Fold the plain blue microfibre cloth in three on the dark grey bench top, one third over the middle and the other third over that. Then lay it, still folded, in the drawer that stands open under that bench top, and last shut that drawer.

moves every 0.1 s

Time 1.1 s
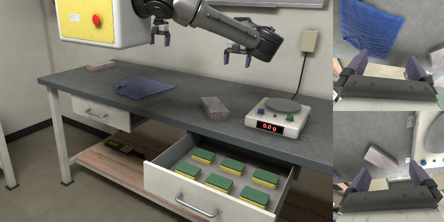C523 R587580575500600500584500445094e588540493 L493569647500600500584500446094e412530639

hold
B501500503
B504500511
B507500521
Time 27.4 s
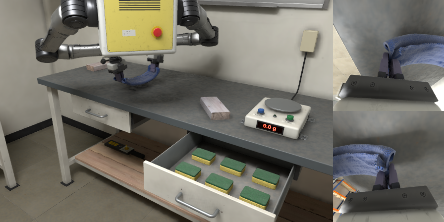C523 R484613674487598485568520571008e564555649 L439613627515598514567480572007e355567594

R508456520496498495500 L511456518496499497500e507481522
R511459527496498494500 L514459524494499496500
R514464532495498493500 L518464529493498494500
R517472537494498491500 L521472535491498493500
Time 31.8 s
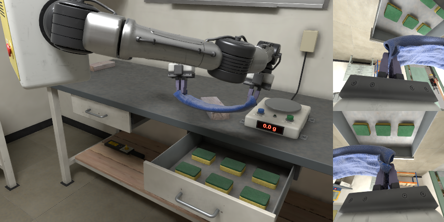C523 R578590472473593473589513456007e542539419 L518590499498592462593487465007e455558566

B479491453
B482491459
L500499501 B485492466
B489493473
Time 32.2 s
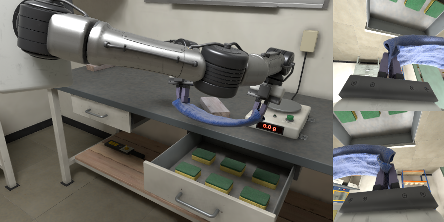C523 R573590443470593477582513445007e531538395 L517590477494592462587487453007e464558552

B492495480
B495497487
L499500502500501500500 B498498493
hold
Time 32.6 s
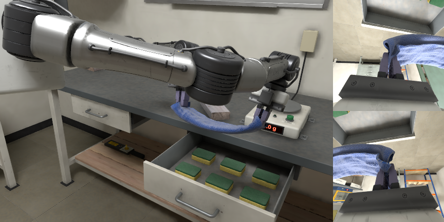C523 R571590433469592478580513441007e527539387 L517590470492592463585487449007e467558547

hold
hold
hold
hold
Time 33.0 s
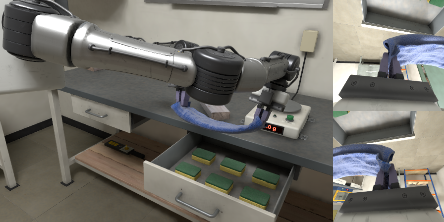C523 R571590434469592478580513441007e527538387 L517590470492592463585487449007e467558547

hold
R500501500 L500501500
R500505500e500505500 L500505500e500505500
R500511500e500512500 L500511500e500512500
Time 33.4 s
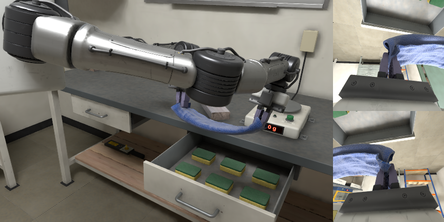C523 R571591433469593478580513441007e527539387 L517592470492592463585487449007e467559547

R499518500e500518500 L499518500e500518500
R500523500e500522501 L499523500e499521500
R500525500e500522501 L500525500e499522500
R500524500e500522501 L500523500e500522500
